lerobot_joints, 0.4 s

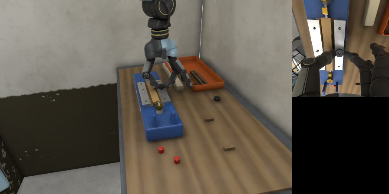R joints -12 37 -17 105 15 41 23, 706 -14 104, 1 -1 -100, 80 -60 1, 20, tips 0 -25 175, 30 95 176, 0 19 177, -30 97 176. Torso joints 497. Camera 197 -488 455, 57 65 -50, 72 -69 -7
{"j1.pos": -12.1, "j2.pos": 36.5, "j3.pos": -17.3, "j4.pos": 104.6, "j5.pos": 15.0, "j6.pos": 41.2, "j7.pos": 23.5, "grip.pos": 13, "thumb_x.pos": 0.0, "thumb_y.pos": -24.7, "thumb_z.pos": 175.1, "index_x.pos": 30.3, "index_y.pos": 94.7, "index_z.pos": 176.0, "middle_x.pos": 0.0, "middle_y.pos": 19.1, "middle_z.pos": 177.5, "ring_x.pos": -30.3, "ring_y.pos": 97.4, "ring_z.pos": 175.7, "t1.pos": 497.2}

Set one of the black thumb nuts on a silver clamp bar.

{"j1.pos": -12.1, "j2.pos": 36.1, "j3.pos": -17.3, "j4.pos": 104.6, "j5.pos": 15.0, "j6.pos": 41.4, "j7.pos": 23.4, "grip.pos": 17, "thumb_x.pos": 0.0, "thumb_y.pos": -27.9, "thumb_z.pos": 175.0, "index_x.pos": 30.3, "index_y.pos": 94.7, "index_z.pos": 175.9, "middle_x.pos": 0.0, "middle_y.pos": 20.6, "middle_z.pos": 177.5, "ring_x.pos": -30.3, "ring_y.pos": 96.0, "ring_z.pos": 175.7, "t1.pos": 497.3}
